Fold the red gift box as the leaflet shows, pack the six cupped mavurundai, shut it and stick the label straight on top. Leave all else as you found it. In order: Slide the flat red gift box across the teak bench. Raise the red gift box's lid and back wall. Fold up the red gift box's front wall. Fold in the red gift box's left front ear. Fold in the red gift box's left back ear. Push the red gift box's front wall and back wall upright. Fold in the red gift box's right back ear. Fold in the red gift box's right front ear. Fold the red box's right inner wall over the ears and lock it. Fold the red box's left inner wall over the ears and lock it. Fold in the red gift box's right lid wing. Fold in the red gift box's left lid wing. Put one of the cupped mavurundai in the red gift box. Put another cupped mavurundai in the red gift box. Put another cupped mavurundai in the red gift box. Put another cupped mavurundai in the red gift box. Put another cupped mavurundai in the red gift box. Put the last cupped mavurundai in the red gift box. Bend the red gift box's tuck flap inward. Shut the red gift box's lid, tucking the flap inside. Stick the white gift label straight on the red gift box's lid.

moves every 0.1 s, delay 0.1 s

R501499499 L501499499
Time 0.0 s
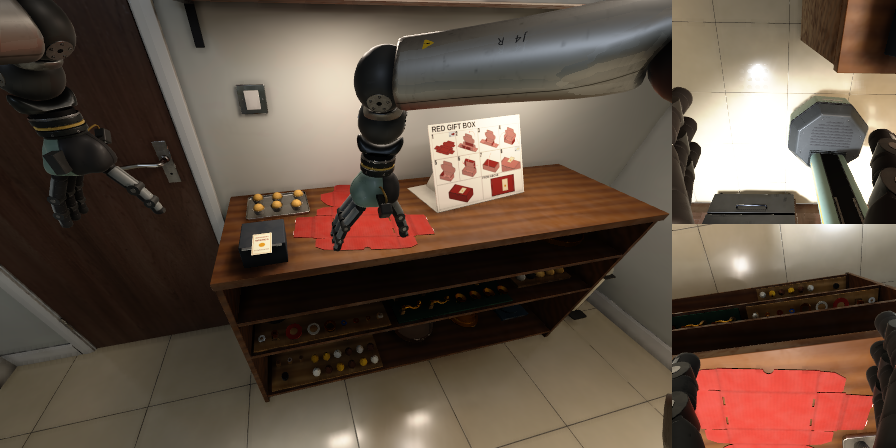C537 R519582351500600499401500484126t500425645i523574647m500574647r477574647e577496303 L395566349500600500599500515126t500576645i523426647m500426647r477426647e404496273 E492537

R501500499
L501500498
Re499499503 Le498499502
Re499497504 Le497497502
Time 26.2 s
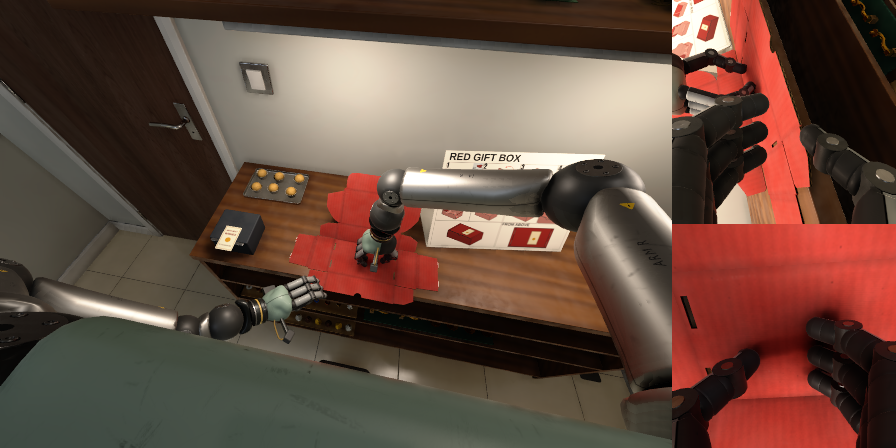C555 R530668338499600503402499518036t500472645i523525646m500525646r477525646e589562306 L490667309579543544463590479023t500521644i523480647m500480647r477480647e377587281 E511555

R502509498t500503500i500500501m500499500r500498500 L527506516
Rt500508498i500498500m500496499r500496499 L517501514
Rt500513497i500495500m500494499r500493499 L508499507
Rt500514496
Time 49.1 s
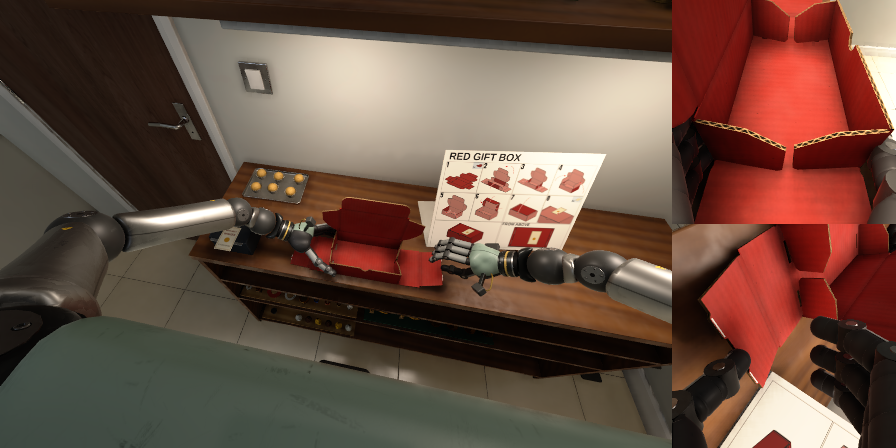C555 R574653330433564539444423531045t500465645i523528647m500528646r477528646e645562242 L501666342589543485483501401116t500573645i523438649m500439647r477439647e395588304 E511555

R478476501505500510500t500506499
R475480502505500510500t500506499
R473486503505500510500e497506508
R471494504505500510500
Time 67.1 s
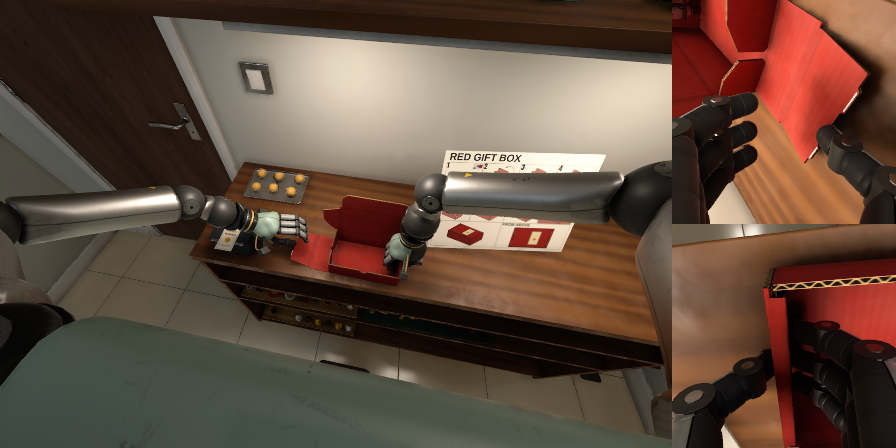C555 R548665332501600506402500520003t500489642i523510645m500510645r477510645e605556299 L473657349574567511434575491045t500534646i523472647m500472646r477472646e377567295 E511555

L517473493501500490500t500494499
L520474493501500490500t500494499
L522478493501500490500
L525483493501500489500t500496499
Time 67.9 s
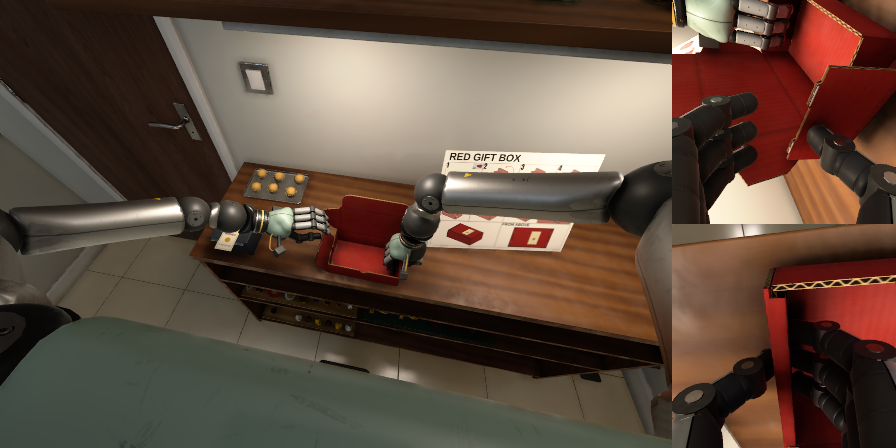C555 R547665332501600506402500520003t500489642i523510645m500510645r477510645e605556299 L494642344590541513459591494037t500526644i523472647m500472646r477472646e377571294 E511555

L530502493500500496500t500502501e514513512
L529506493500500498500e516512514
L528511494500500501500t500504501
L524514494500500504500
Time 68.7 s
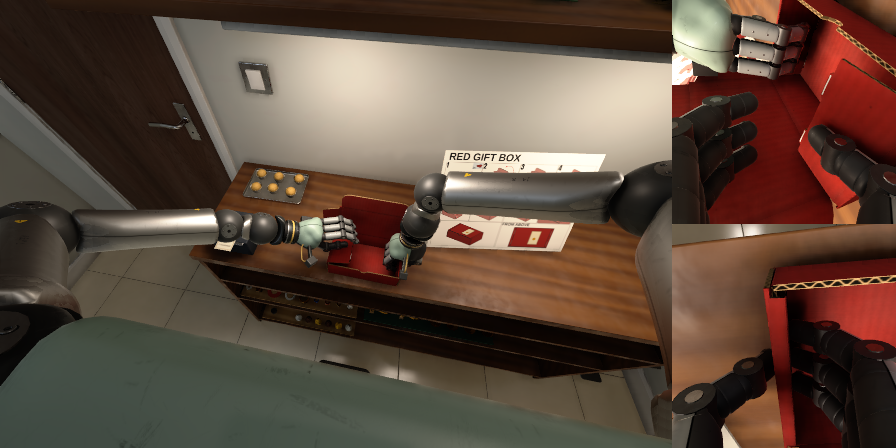C555 R547665332500600506402499520003t500489642i523510645m500510645r477510645e604556299 L508647341590541512459591494038t500528645i523472647m500472646r477472646e385578301 E511555

L447487512499500505500t500504500
L446495513499500508500t500504500
L446504513499500509500t500502500
L448512512500501510500t500499500
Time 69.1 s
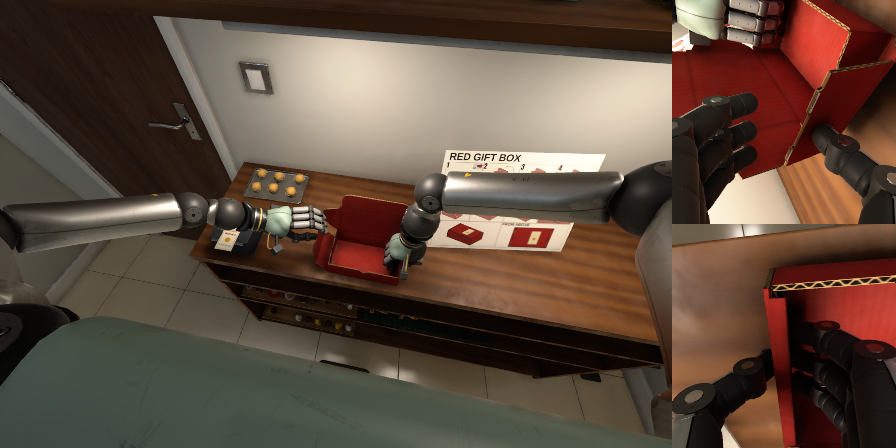C555 R547665332501600506402500520003t500489642i523510645m500510645r477510645e605556299 L486643346586549513451587493042t500532645i523472647m500472646r477472646e376568293 E511555

L456520509506502509500t500498500
L469527504513504508500e497497496
L485537499514505507500
L498541497512504506500
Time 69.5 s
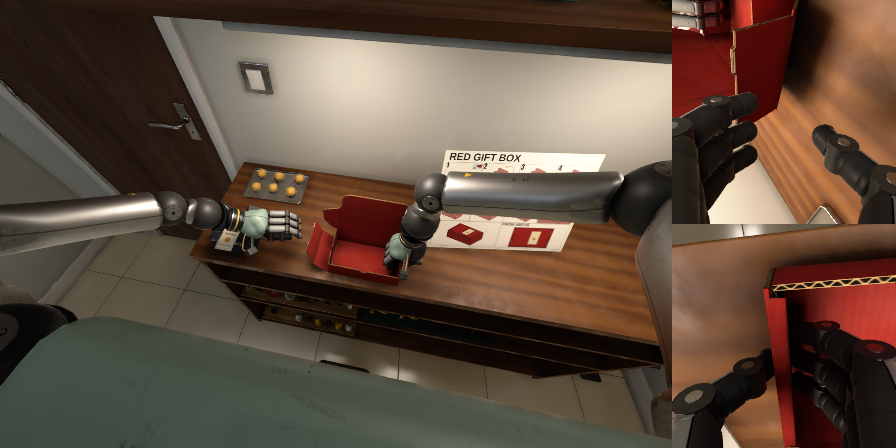C555 R548665332501600506402500520003t500489642i523510645m500510645r477510645e605556299 L468654349580558516440580506041t500531645i523472647m500472646r477472646e372564289 E511555

L503528497506502504500
hold
hold
hold
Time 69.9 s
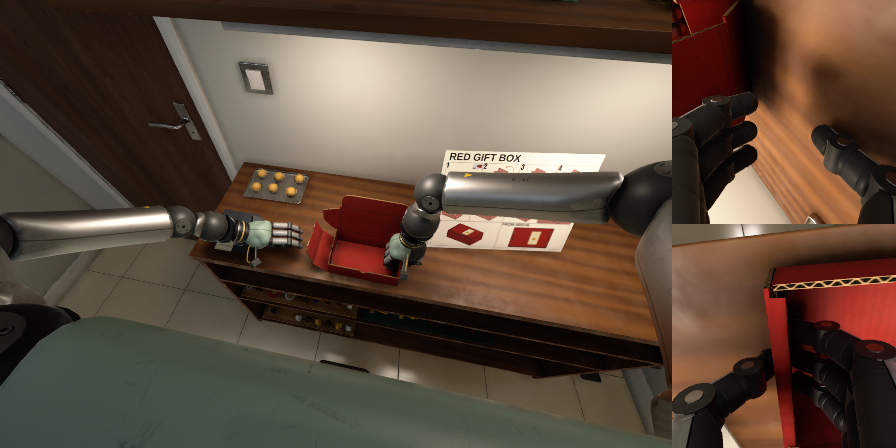C555 R547665332501600506402499520003t500489642i523510645m500510645r477510645e605556299 L468663348578561518437577514041t500530645i523472647m500472646r477472646e374569291 E511555

L519500495499500499500
L536499491498501497500
L540496491496504493500
L533494494494506492500
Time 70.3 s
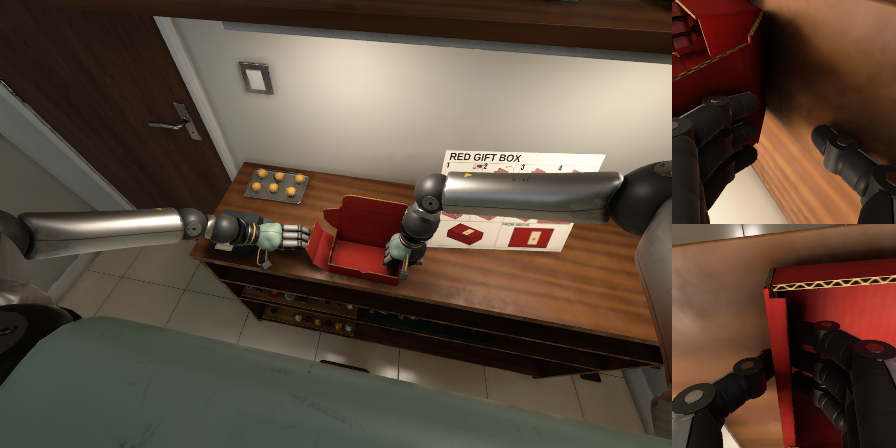C555 R547665332501600506402499520003t500489642i523510645m500510645r477510645e605556299 L478663346580558515440579513041t500530645i523472647m500472646r477472646e377571293 E511555

L528492495492508494500e517505519
L526490495492509498500
L524491496495509505500
L523493496498507511500
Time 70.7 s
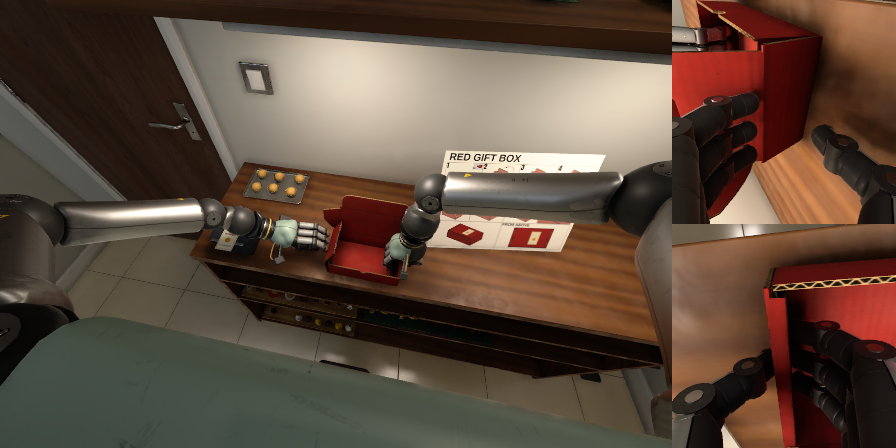C555 R547665332501600506402500520003t500489642i523510645m500510645r477510645e605556299 L490660344584554500446584510041t500530645i523473646m500472646r477472646e383574300 E511555

L522494496499505515500i500498500
L520496496500504518500
L515499496502503519500i500497501
L510501497503501519500
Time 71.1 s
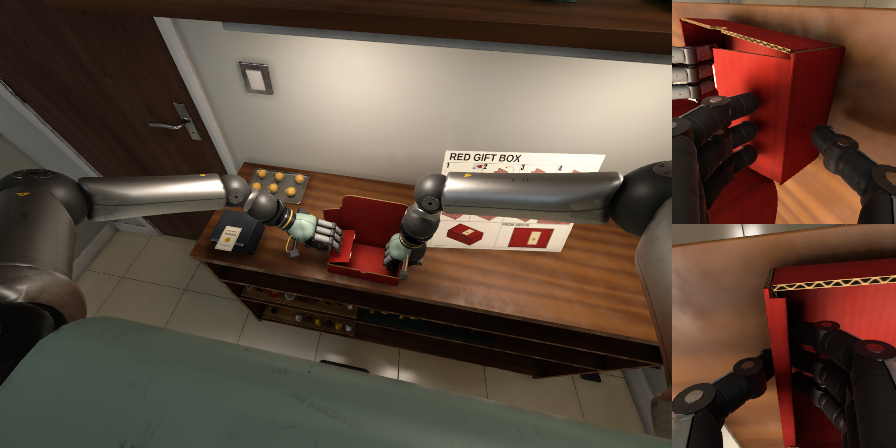C555 R547665332501600506402500520003t500489642i523510645m500510645r477510645e605556299 L498658343570571493430570515041t500530645i523472646m500472646r477472646e391570310 E511555

L508502498503500520500
L507502499503500520500e531488524
L506503499504501519500e533487523
L505504499504501519500
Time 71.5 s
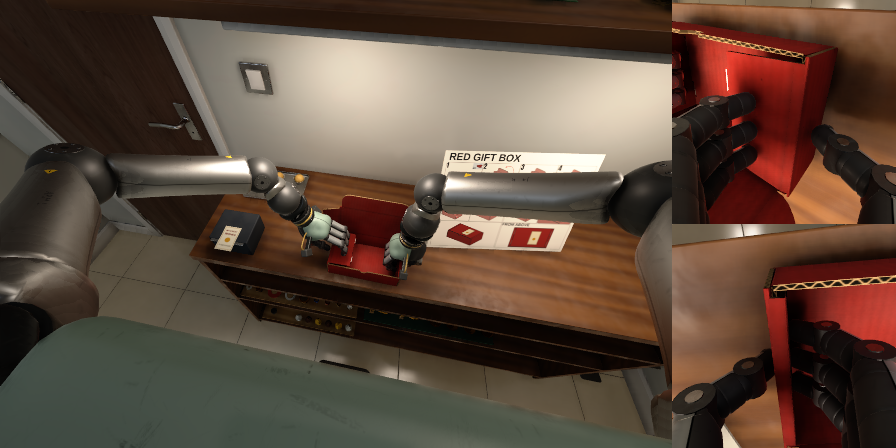C555 R547665332501600506402499520003t500489642i523510645m500510645r477510645e605556299 L501659342547588496414547518041t500530645i523471647m500472646r477472646e401566319 E511555

L504504499504500519500i500501500
L504504499505499519500
L505504498505500519500i500502500
L504503498504500518500
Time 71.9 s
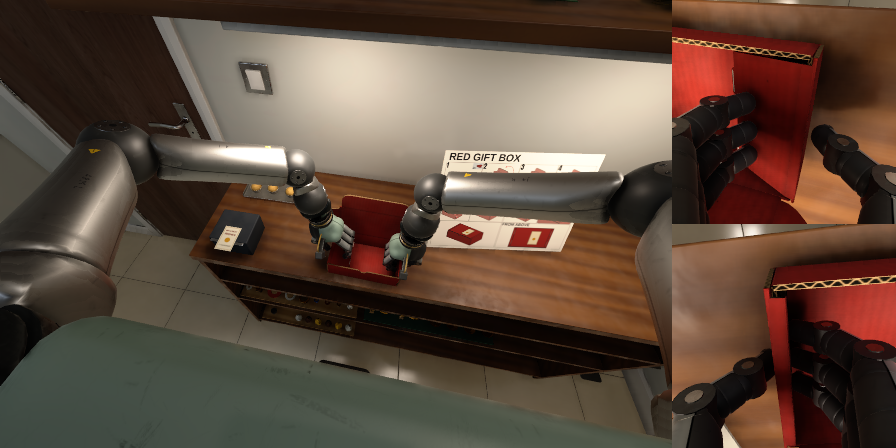C555 R547665332501600506402499520003t500489642i523510645m500510645r477510645e605556299 L502660342521598501404521520041t500530645i523471647m500472646r477472646e418562327 E511555

L502502499502500512500
L501501500i500502500
hold
L499501500501500500500
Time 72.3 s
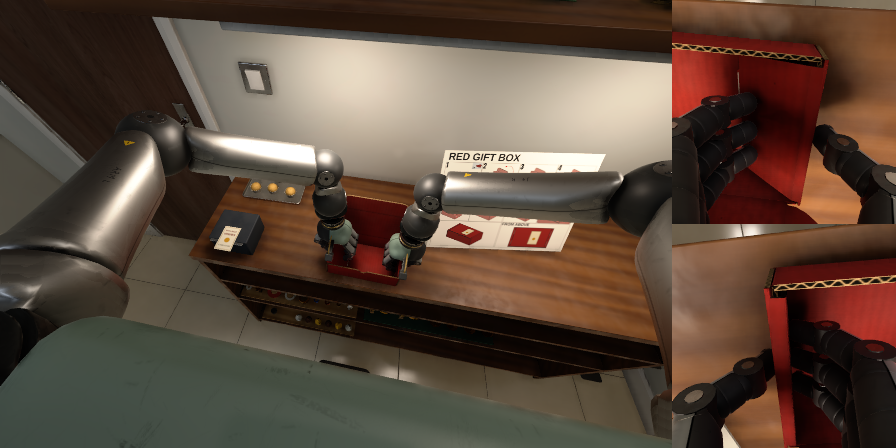C555 R547665332500600506402499520003t500489642i523511645m500510645r477510645e604556299 L503661341508600503402507521041t500530645i523471647m500472646r477472646e430560331 E511555

hold
Li500502500
L499500500t500497500i500501500m500501500r500501500
L498501500500500501500t500494500m500505500r500505500
L497503501500500502500t500491500m500508500r500508500
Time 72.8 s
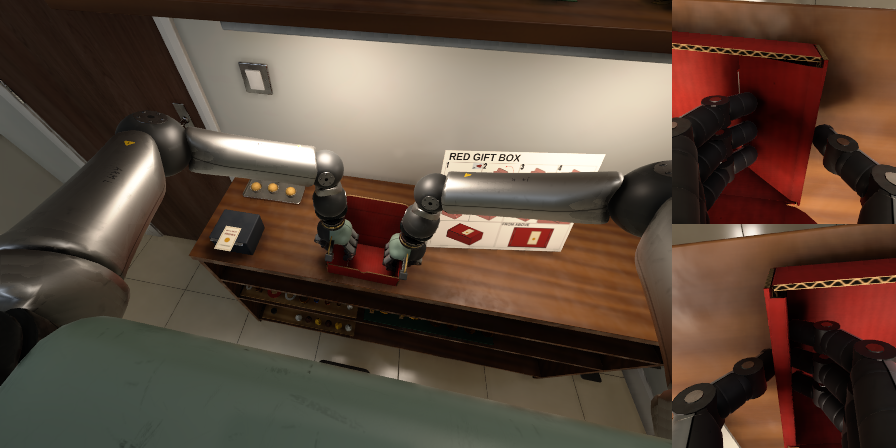C555 R547665332500600506402499520003t500489642i523511645m500510645r477510645e604556299 L503661341508600504402507521040t500530645i523471647m500472646r477472646e430560331 E511555

L497504501t500489499r500511500
L496505500t500495498i500503499m500502499r500502499
L496505500t500496498i500503499m500501499r500501499
L496505500t500494498i500506499m500503499r500504498
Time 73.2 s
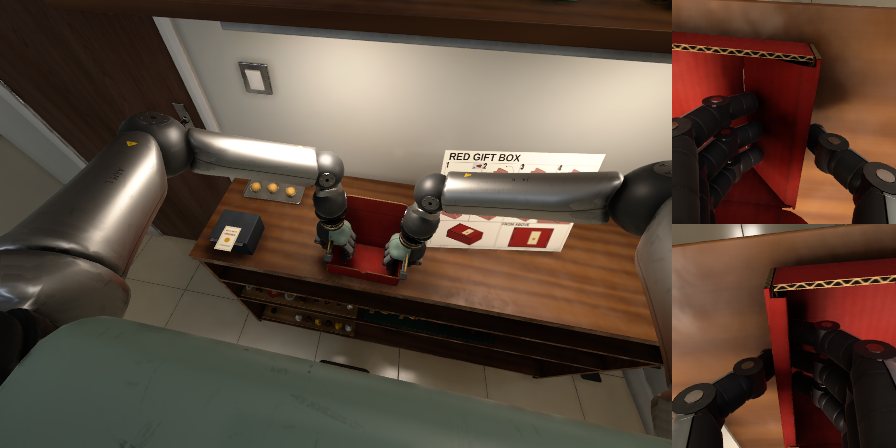C555 R547665332500600506402499520003t500489642i523511645m500510645r477510645e604556299 L502663342506600504402505521028t500523645i523472647m500476647r477477647e431561331 E511555

L496505500500500499500t500496499m500505500
L496504500500500498500t500496500m500504500r500504500
L495502500499500494500
L495500501498500490500t500498500i500502500r500503500
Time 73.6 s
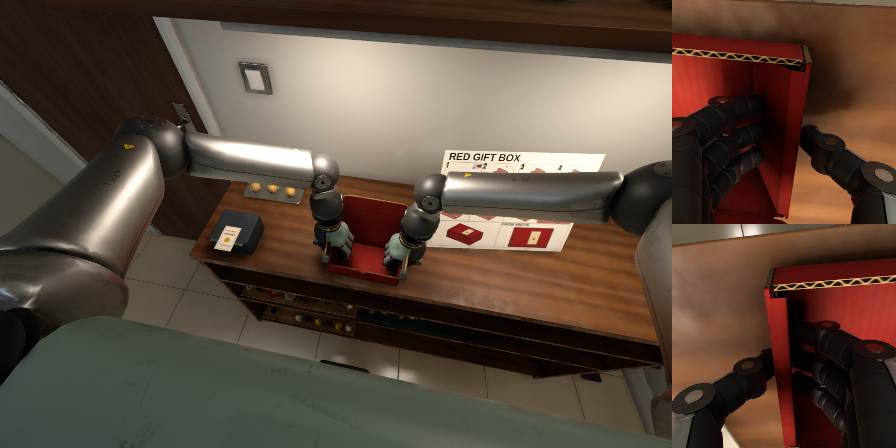C555 R547665332500600506402499520003t500489642i523511645m500510645r477510645e604556299 L500664342508600504402507521023t500519644i523477646m500478646r477479646e429562330 E511555

L494498501497500488500t500497499i500503500m500503499r500504499
L495497500497500487500t500496499i500504500m500504499r500505499e469501490
L496496500498500489500t500496499m500505499r500506499
L498496501499500493500t500495499i500504499m500505499
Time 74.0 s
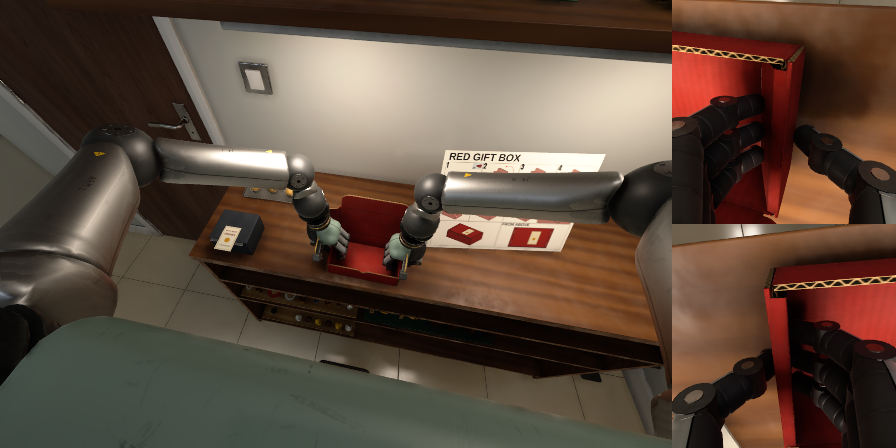C555 R547665332500600506402499520003t500489642i523511645m500510645r477510645e604556299 L499664342524597500405523520020t500516643i523478646m500478646r477479647e416563327 E511555

Lt500495499i500505499m500505499r500506499
Lt500494498i500505499m500506499r500507498
R500500500500500500500 L500500499t500493498i500506499m500506499r500508498
Lt500492497m500506499
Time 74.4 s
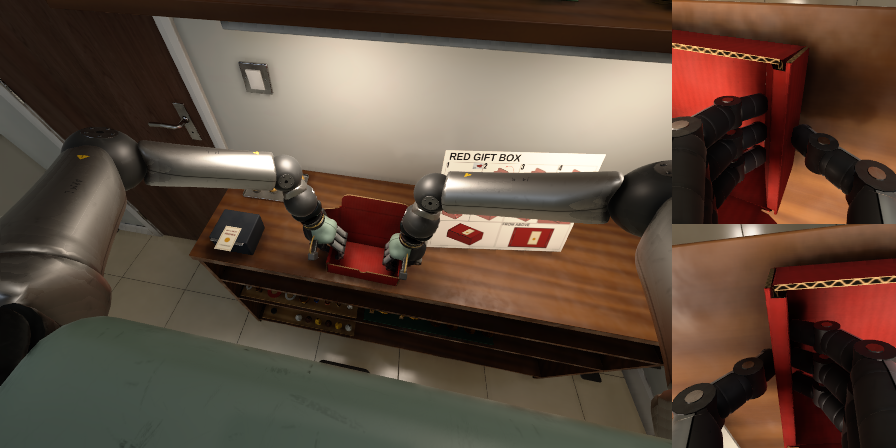C555 R547665332500600506402499520003t500489642i523511645m500510645r477510645e605556299 L499663342530596499406529520015t500514643i523480646m500481646r477481647e412563325 E511555

Rt500523487i500490495m500486494 L500499499t500491497i500505499m500506499r500507498
Lt500490496m500506498r500508498
L501499499t500489496i500506498m500507498
R501501498 Lt500488495r500509497
R502505497499501499500
R503507496 Lt500486494i500507498m500508497r500509497
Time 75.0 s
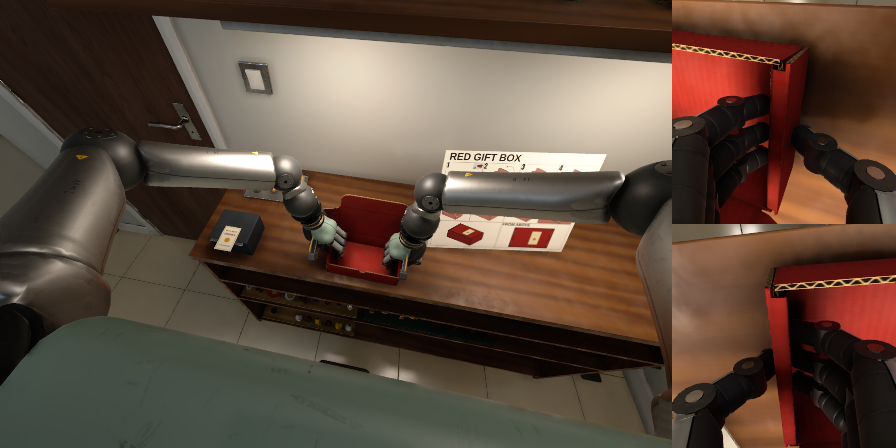C555 R547664332500600506402499520003t500489642i523511645m500510645r477510646e605556299 L499663342530596499406529520013t500513643i523482646m500483646r477483647e412563324 E511555

R503507496 L500498499
L500498499499500499500t500485493i500508497m500509497r500510496
L500496499499500497500
L500496499499500496500t500484492i500509497m500510497r500512496
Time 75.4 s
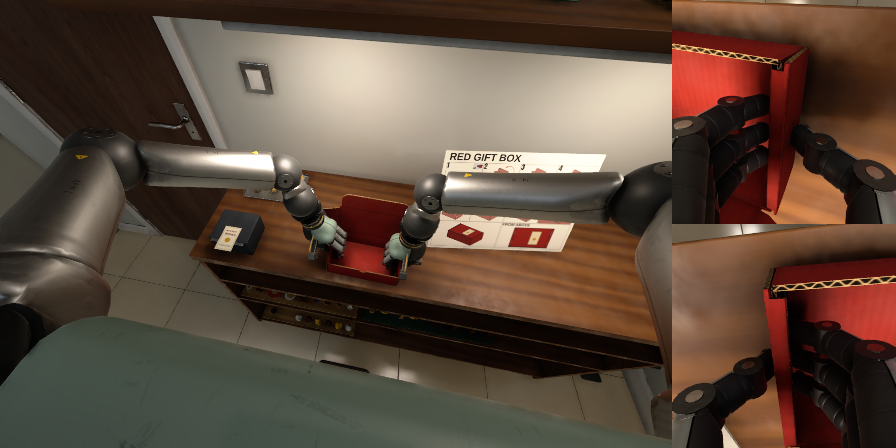C555 R547665332500600506402499521003t500489642i523511644m500510645r477510645e605556299 L499663342531595499407530520012t500513643i523482646m500483646r477483647e411563324 E511555

hold
Lt500483492i500510497m500512496r500513496
L500499499
Lt500482491i500511496m500513495r500514495
Lt500481490
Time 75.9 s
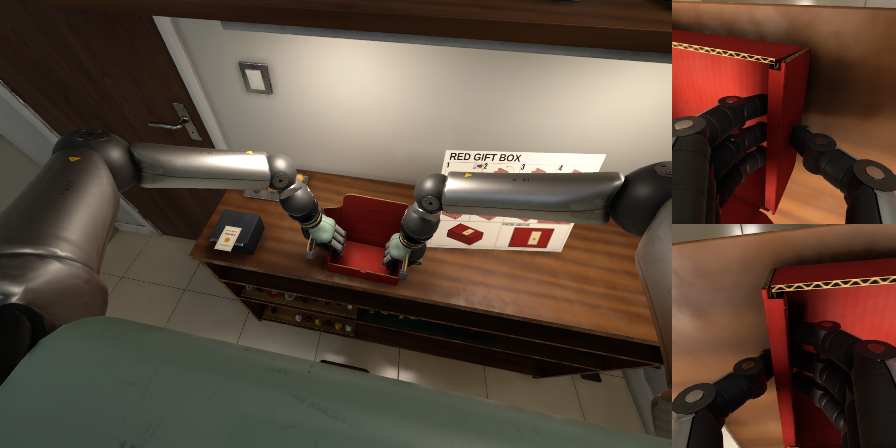C555 R547665332500600506402499521003t500489642i523511644m500510645r477510645e605556299 L499662342534594498408533520012t500512643i523482646m500483646r477483647e410563324 E511555

L500498499500500499500
L500497499499500498500t500479490i500512496m500514495r500515494
hold
Ri500491497r500486494 L500499499500500499500t500478488i500513495m500515494r500516493
L500499499
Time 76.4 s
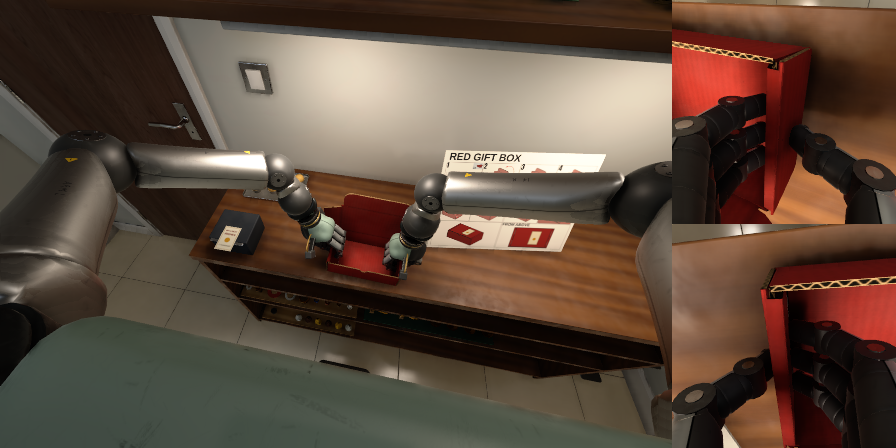C555 R547665332500600506402499521003t500489642i523511644m500510645r477510645e605556299 L499662342535594497408535520011t500512643i523482647m500482647r477483647e409563323 E511555

hold
Lt500477487i500515494m500516493r500518492
L500497499500500499500
L500497499499500498500
hold
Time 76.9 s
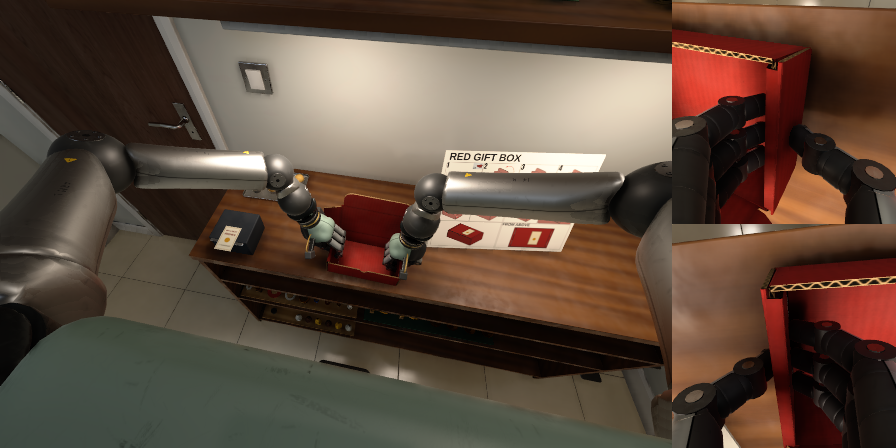C555 R547665332500600506402499521003t500489642i523511644m500510645r477510645e605556299 L499661342536593498409535520011t500511643i523482646m500483647r477483647e408563323 E511555

hold
L499497499500500499500
L499496499500500498500
hold
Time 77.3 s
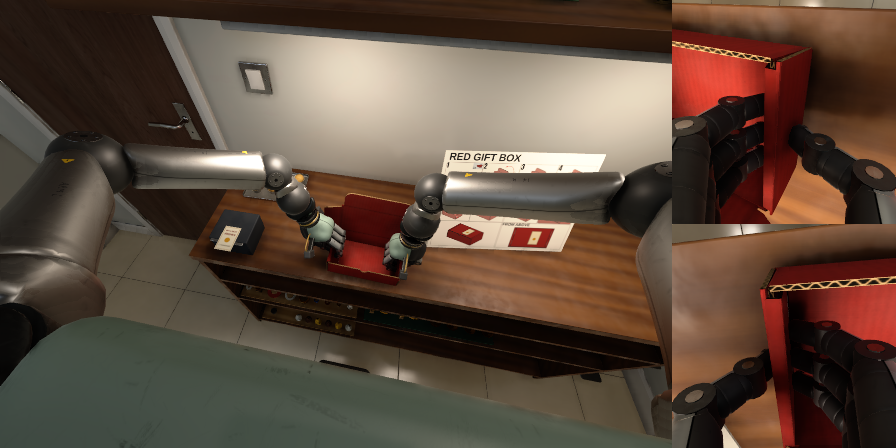C555 R547665332500600506402499521003t500489642i523511644m500510645r477510645e605556299 L499661342537593497409537520011t500511642i523482647m500482647r477483647e407563322 E511555

hold
hold
L502502499501500505500t500488495i500508497m500509497r500510497
L504505499502500511500t500501500i500501500m500501500r500501500
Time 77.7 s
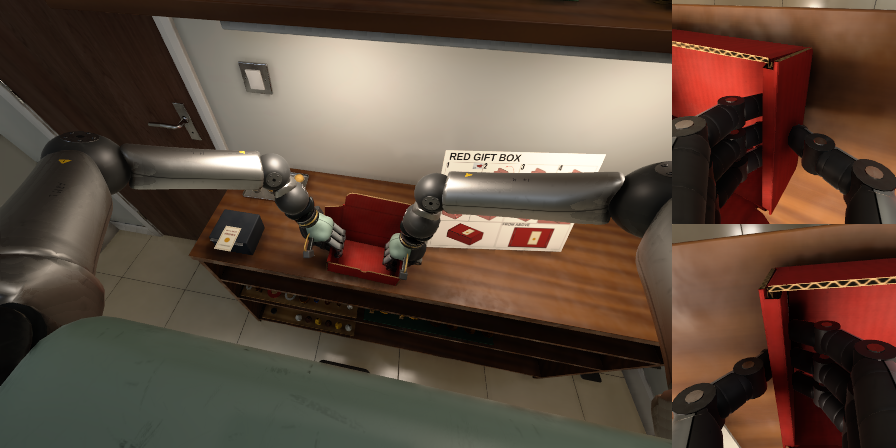C555 R547665332500600506402499520003t500489642i523511644m500510645r477510645e605556299 L499661342537593497409537520011t500511642i523482647m500482647r477483647e409563323 E511555

L506506499503500514500i500499500m500499500r500499500
L507507498504500515500
L507506498504500515500t500498499i500498500m500498500r500498500
L507506498504500514500t500499499i500498500m500498500r500498500
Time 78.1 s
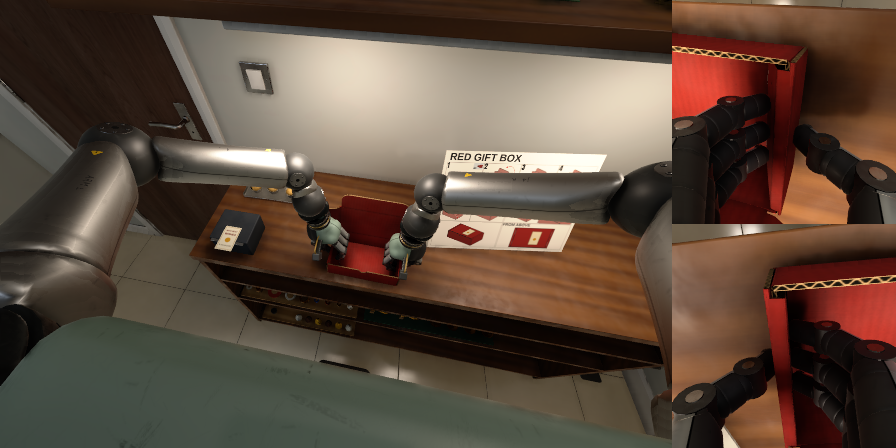C555 R547665332501600506402499521003t500489642i523511644m500510645r477510645e605556299 L500664342520598501404519521016t500515643i523481647m500481647r477482647e420562328 E511555

L506507499503500513500t500500499i500496500m500496500r500496500
L506508499503500512500i500496500m500496500r500496500
L505507499502500509500m500496500r500496500
L504505499502500505500t500497498r500499500
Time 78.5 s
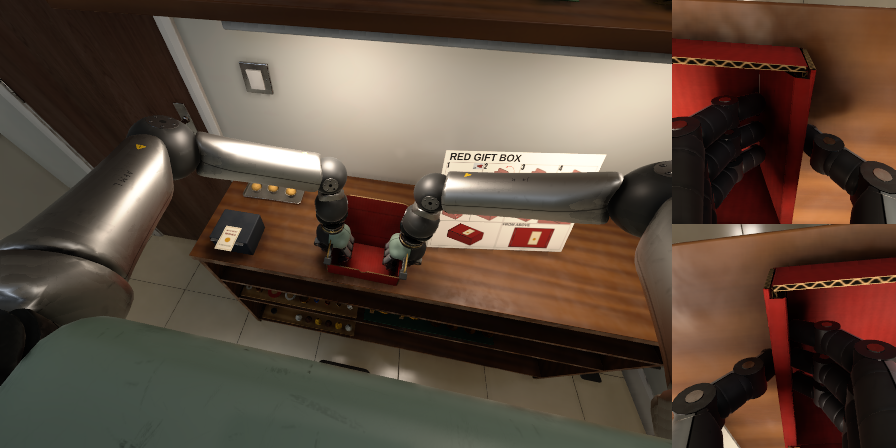C555 R547665332501600506402499521003t500489642i523511644m500510645r477510645e605556299 L501666342500600505402499522023t500519644i523477647m500478647r477478647e436562331 E511555

L502503499501500503500t500495498m500499500
L502501498500500501500m500501500r500501500
Lt500502501m500502500r500502500
Lt500501501i500502499r500503499
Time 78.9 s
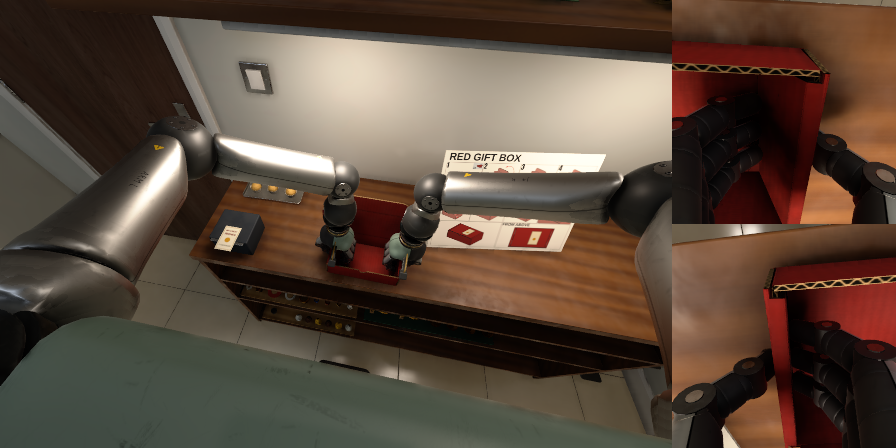C555 R547665332500600506402499521003t500489642i523511644m500510645r477510645e605556299 L501668341495600506403494521027t500520643i523475647m500475647r477476647e440563331 E511555

Lt500495499i500505499m500505499r500505498
L500500499t500483494i500510497m500509497r500509497
L499500500t500472487i500515496m500514495r500513496
L499500500t500471485i500514495m500513495r500513496
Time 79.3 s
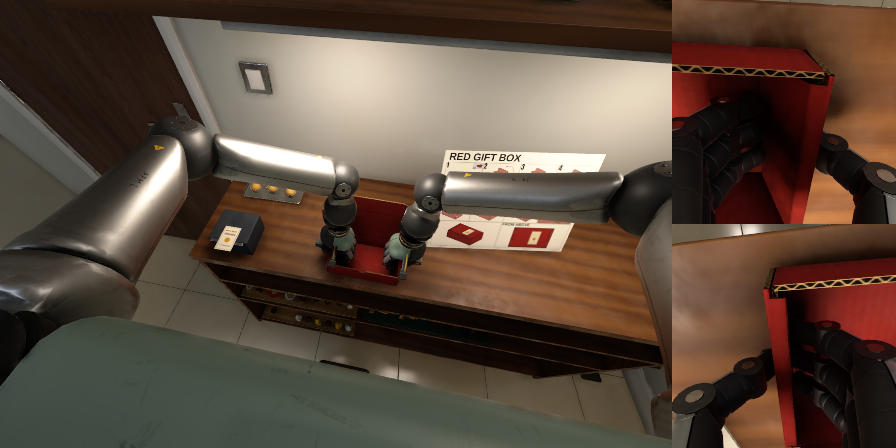C555 R547665332500600506402499521003t500490642i523511644m500510645r477510645e605556299 L501668341495600506403494521022t500520644i523479646m500480646r477481646e440563331 E511555

Lt500472486i500514496m500513496r500513496e502496501
L501499499500500499500i500513495m500512496r500512496
L502498499500500497500i500511497m500510497r500511497
L503498499499500495500t500479489i500508498m500508498r500509498
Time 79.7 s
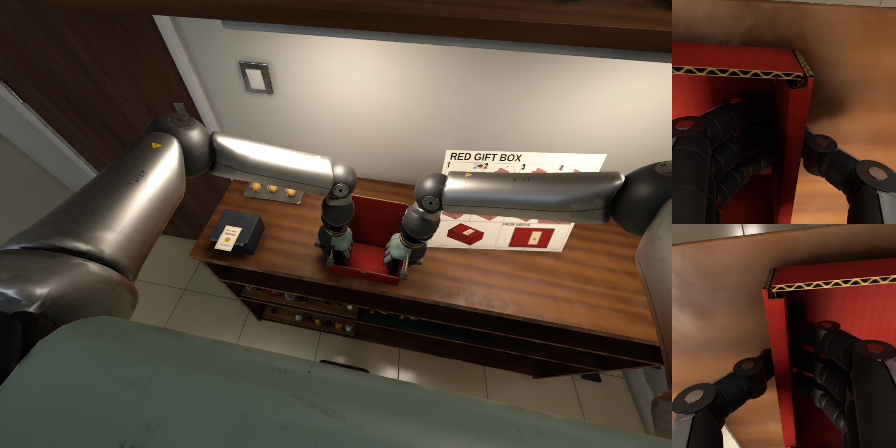C555 R548664332501600506402500521003t500489642i523511644m500510645r477510645e605556299 L500668342495600506402494521004t500510641i523488643m500488643r477488644e439562332 E511555

L502498499498500494500
L501498499498500493500i500509497
L501497499499500493500t500479488i500510496m500509497r500511496
L501497499499500493500i500511496m500510497
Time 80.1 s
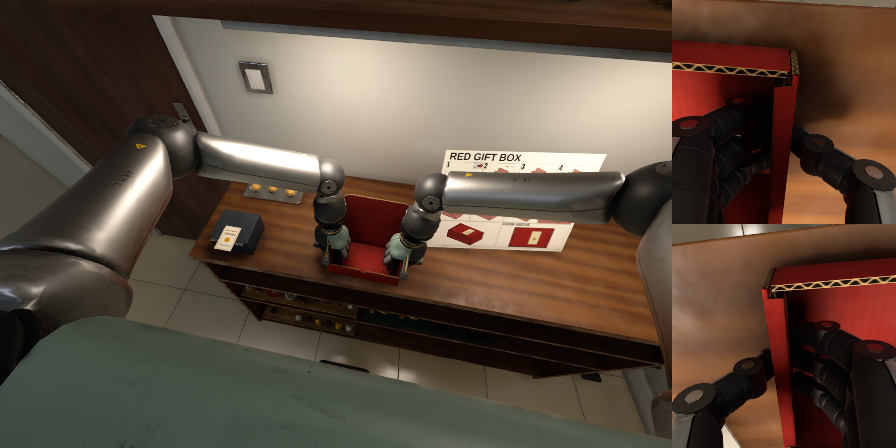C555 R547664332501600506402499521003t500489642i523511644m500510645r477510645e605556299 L499667342503600504402502521004t500509641i523488644m500488644r477488645e432562331 E511555

L501498499498500493500m500511496
L501499499499500495500t500479489
L501499499
hold
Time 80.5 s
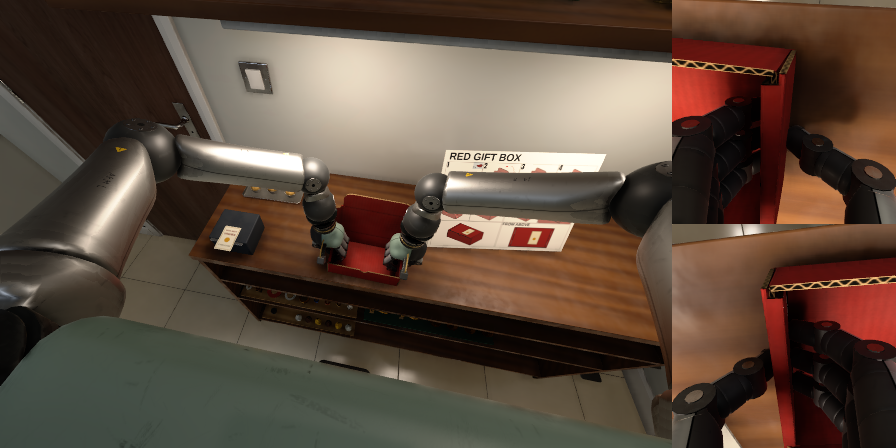C555 R548664332501600506402499521003t500489642i523511644m500510645r477510645e605556299 L499667342512599503403511521003t500509641i523488645m500488645r477488645e425563329 E511555

hold
L502500499501500505500
L503502499502500510500
L504503499503500512500
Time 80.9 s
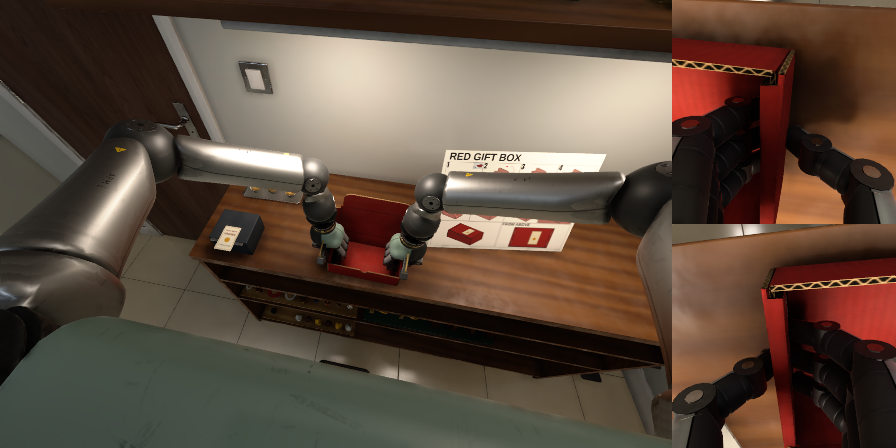C555 R548664332501600506402500521003t500489642i523511644m500510645r477510645e605556299 L499667342509599503403509521003t500508641i523487645m500487645r477487646e427563330 E511555

L504503499503500512500
L504503499503500512500
L503504499503500512500e540495502
L502504500502500508500
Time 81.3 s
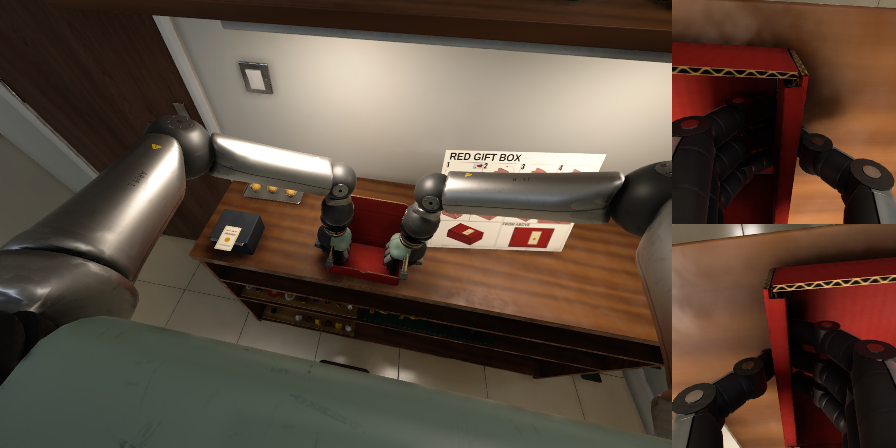C555 R547665332501600506402500521003t500489642i523511644m500510645r477510645e605556299 L499668342490599508403488521004t500509642i523488645m500488645r477488645e446561332 E511555

hold
L501504500
Lt500477486m500509497
hold
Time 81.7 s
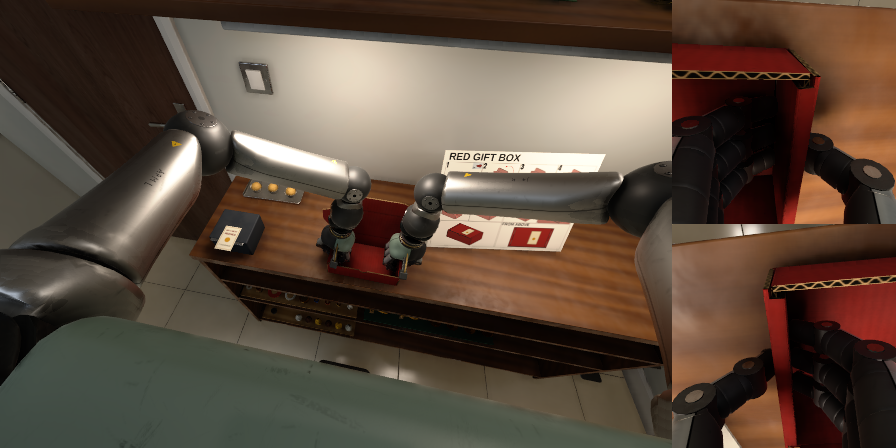C555 R547665332501600506402499521003t500489642i523511644m500510645r477510645e605557300 L499668342485599509404484521004t500510642i523488644m500488644r477489645e448561332 E511555

L501505500500500501500
L502507500e511498500
L502509500500500501500e512497500
L502510500500500501500t500478487m500510496r500512495e510501499
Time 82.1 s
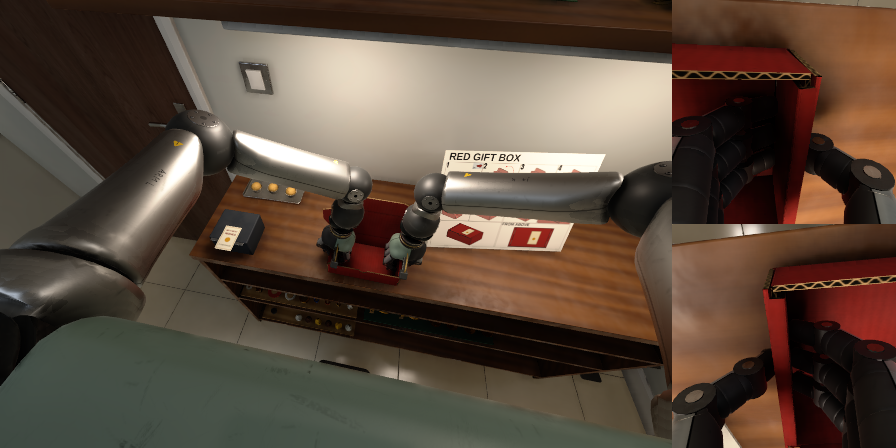C555 R547665332501600506402499521003t500489642i523511644m500510645r477510645e605557300 L500669342485598509404483521004t500510642i523488644m500488644r477489645e449560333 E511555

L502509500500500501500e509503499
hold
L501509500
hold
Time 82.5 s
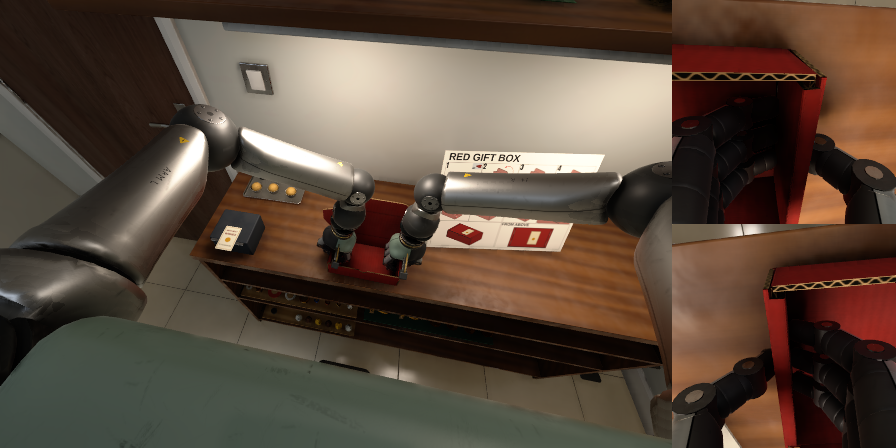C555 R547665333501600506402499521003t500489642i523511644m500510645r477510645e605557300 L500669342484598509404482521004t500511642i523489644m500489643r477490644e451558333 E511555

L501508500500500501500
L501508500501500505500
L502509499502500508500
L502509499503500510500e534504495
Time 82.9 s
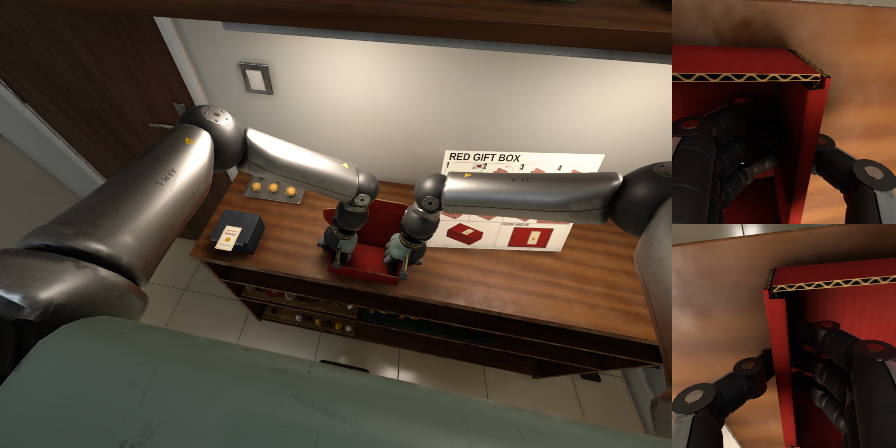C555 R548665333501600506402499521003t500489642i523511644m500510645r477510645e605557300 L500669342479597510405478521004t500511642i523489643m500490643r477490644e454559333 E511555

L502508499502500510500e538499493
L501508500501500506500e526500495
L500508500501500502500
hold
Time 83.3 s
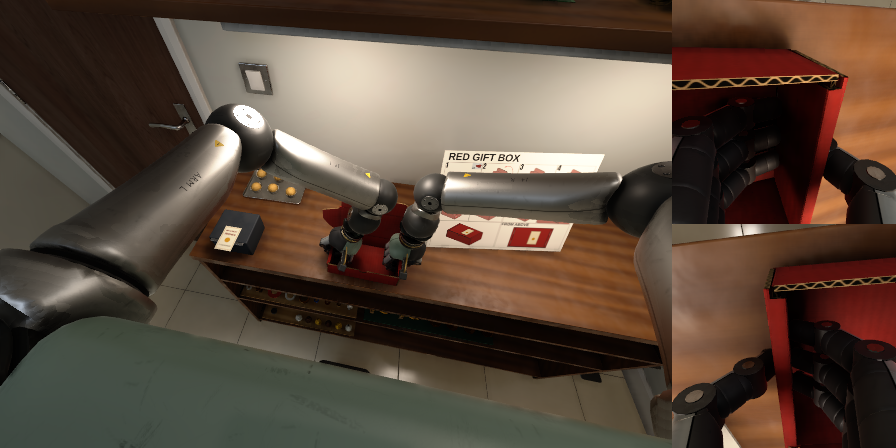C555 R547665333500600506402499521003t500489642i523511645m500510645r477510645e604556300 L500669342469594512408467520004t500513643i523491643m500491643r477492643e465557331 E511555

hold
L500500500500500500500
hold
hold
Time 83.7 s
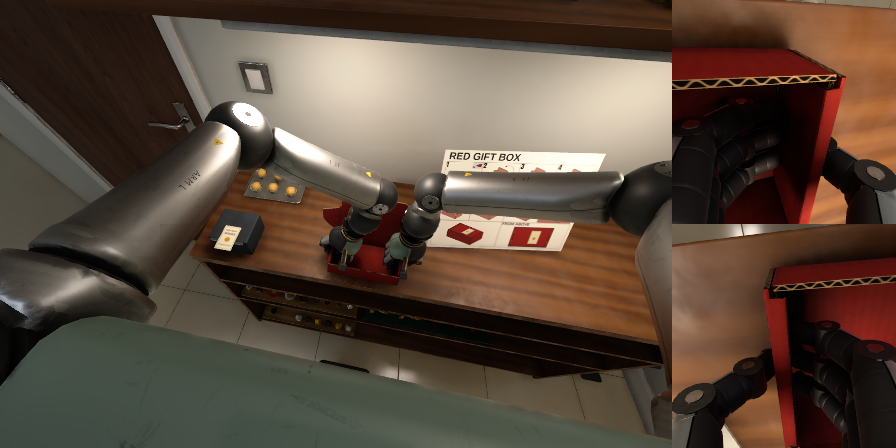C555 R547664332501600506402499521003t500489642i523511645m500510645r477510645e605556299 L500669342469594512408468520005t500513643i523490643m500491643r477491644e465556331 E511555

L500501500
L500499499500500500500
hold
hold
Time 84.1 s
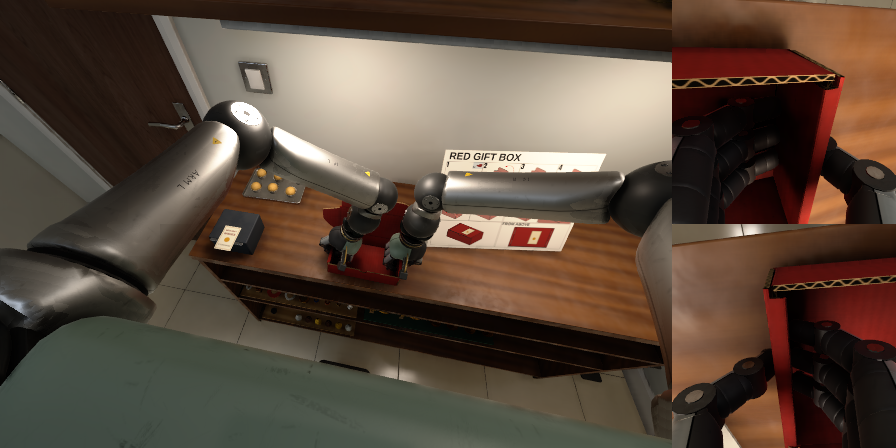C555 R547664332501600506402499521003t500489642i523511645m500510645r477510645e605556299 L500668342470595512407468520005t500513643i523490643m500490643r477491644e465556331 E511555

hold
L500499499500500500500
hold
hold
hold
